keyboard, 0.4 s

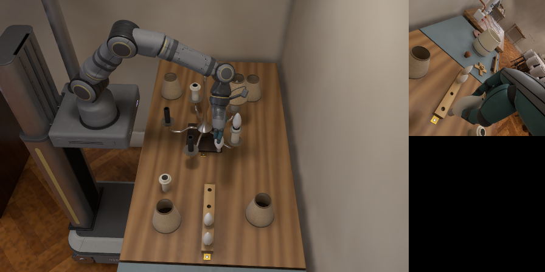R 56 907 779, 0 100 0, -19 0 -98, 13, tips 13 21 104, 13 55 105, 6 38 53. Base. Camera 1165, 0 76 65, 100 -1 0

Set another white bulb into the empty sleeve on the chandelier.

> d19 r40 w81 q10 x13
